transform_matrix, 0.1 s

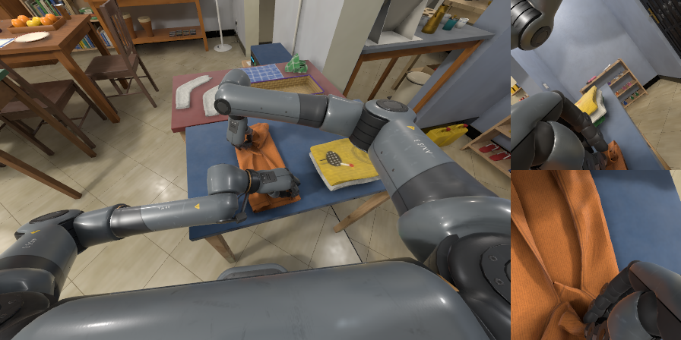R 581 -32 34, 43 -40 -81, -60 55 -58, 0, tips 17 43 122, 24 55 124, 6 55 124, -13 51 121. L 352 -136 27, 6 -47 -88, -13 87 -47, 0, tips 17 -43 121, 24 -57 125, 6 -56 124, -13 -51 121. Camera 122 -7 499, 57 -6 -82, -10 -99 0
right matrix: -0.676 -0.600 0.428 0.581 -0.737 0.548 -0.396 -0.032 0.003 -0.584 -0.812 0.034; gripper: 0.000; thumb: 0.017 0.043 0.122; index: 0.024 0.055 0.124; middle: 0.006 0.055 0.124; ring: -0.013 0.051 0.121
left matrix: -0.990 -0.126 0.062 0.352 -0.141 0.873 -0.467 -0.136 0.005 -0.471 -0.882 0.027; gripper: 0.000; thumb: 0.017 -0.043 0.121; index: 0.024 -0.057 0.125; middle: 0.006 -0.056 0.124; ring: -0.013 -0.051 0.121

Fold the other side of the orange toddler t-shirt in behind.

right matrix: -0.683 -0.595 0.425 0.582 -0.731 0.553 -0.400 -0.033 0.003 -0.583 -0.812 0.033; thumb: 0.019 0.055 0.116; index: 0.023 0.046 0.121; middle: 0.006 0.052 0.122
left matrix: -0.990 -0.125 0.062 0.351 -0.140 0.873 -0.468 -0.136 0.004 -0.472 -0.882 0.027; thumb: 0.019 -0.056 0.116; index: 0.023 -0.046 0.120; middle: 0.006 -0.052 0.122; ring: -0.013 -0.052 0.121
